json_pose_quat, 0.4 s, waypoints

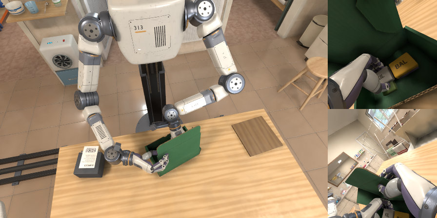R 522 -33 998, -30 95 -9, 95 30 0, 2, tips 13 38 121, 26 53 124, 4 57 124, -13 60 121, -27 62 109. L 441 48 839, 0 1 -100, -96 -29 -1, 42, tips 15 -13 124, 20 -71 125, 4 -70 125, -13 -70 122, -28 -65 109. Base. Camera 804 -64 1762, -56 8 -82, 19 98 -4
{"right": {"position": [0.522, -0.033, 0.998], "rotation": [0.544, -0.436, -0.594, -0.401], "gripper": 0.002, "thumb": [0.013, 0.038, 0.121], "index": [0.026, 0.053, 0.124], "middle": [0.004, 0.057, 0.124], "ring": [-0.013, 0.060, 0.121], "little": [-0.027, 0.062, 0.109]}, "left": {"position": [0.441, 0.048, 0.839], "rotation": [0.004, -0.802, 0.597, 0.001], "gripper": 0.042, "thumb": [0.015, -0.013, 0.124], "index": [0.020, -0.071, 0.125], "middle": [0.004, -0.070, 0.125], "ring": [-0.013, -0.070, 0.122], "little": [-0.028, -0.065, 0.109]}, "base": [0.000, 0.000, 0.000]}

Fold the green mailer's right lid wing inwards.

{"right": {"position": [0.520, -0.029, 0.997], "rotation": [0.544, -0.436, -0.595, -0.399], "gripper": 0.000, "thumb": [0.017, 0.059, 0.112], "index": [0.020, 0.038, 0.116], "middle": [0.005, 0.048, 0.119], "ring": [-0.012, 0.058, 0.120], "little": [-0.028, 0.061, 0.109]}, "left": {"position": [0.440, 0.053, 0.859], "rotation": [-0.008, -0.772, 0.636, 0.011], "gripper": 0.060, "thumb": [0.015, -0.004, 0.124], "index": [0.020, -0.084, 0.125], "middle": [0.004, -0.083, 0.125], "ring": [-0.013, -0.083, 0.122], "little": [-0.028, -0.080, 0.109]}}
